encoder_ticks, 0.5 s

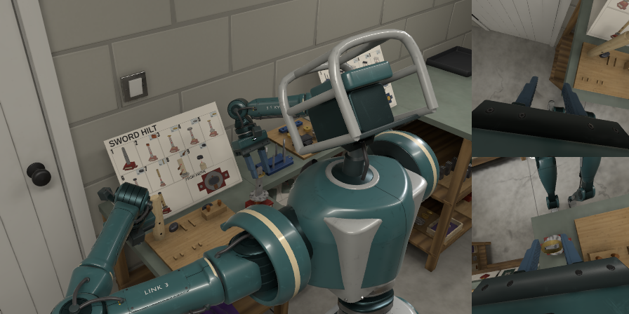R joints 93 26 -102 67 -64 104 -138, 472 -171 974, -50 0 -86, 2 100 -1, 40. L joints 79 79 -76 128 -106 78 48, 422 317 1005, 39 -1 -92, -2 -100 1, 48. Torso joints 410. Base. Camera -384 627 1791, 65 -53 -55, -64 -77 -1
3107,2347,888,2813,1325,3234,483,40,2947,2949,1187,3502,839,2938,2600,48,410,0,0,2048

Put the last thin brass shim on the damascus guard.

3037,2326,851,2778,1291,3155,446,30,2946,2949,1186,3502,838,2936,2600,48,411,0,0,2048
